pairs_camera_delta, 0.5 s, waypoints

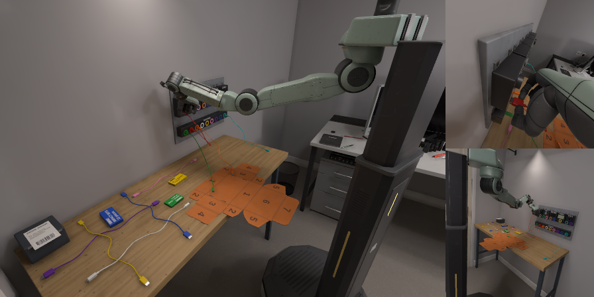R -210 -183 1238, -24 76 60, 62 -36 70, 5, tips 23 40 128, 26 74 131, 8 55 74, -14 53 66. Base. Camera 689, 0 -89 -45

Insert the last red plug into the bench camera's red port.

position x=-3 y=-1 z=+1 rotation rx=+0.0 ry=-0.1 rz=+0.1 grip=-5 thumb thumb_x=+5 thumb_y=+29 thumb_z=-17 index index_x=+5 index_y=-28 index_z=-21 middle middle_x=+0 middle_y=+0 middle_z=+1 ring ring_x=+0 ring_y=-1 ring_z=+1 | base forward=+0 left=+0 turn_left=+0.0
